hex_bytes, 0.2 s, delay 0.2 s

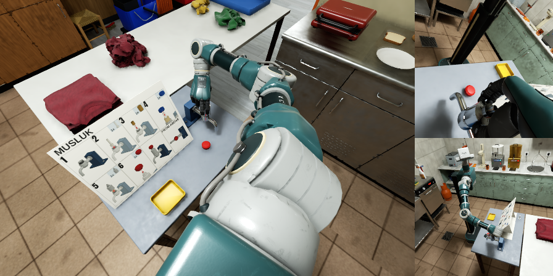R -8 582 525, 0 100 0, -7 0 -100, 34, tips 14 21 124, 24 70 125, 6 69 125, -10 43 56, -22 42 51. Base. Head -57 57. Camera 727, 0 84 54, 100 0 0

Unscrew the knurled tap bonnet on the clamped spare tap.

8048028027EB7F9B2398F7FB7DE80080381A7FF7FF818800800800800800800800800800800800800
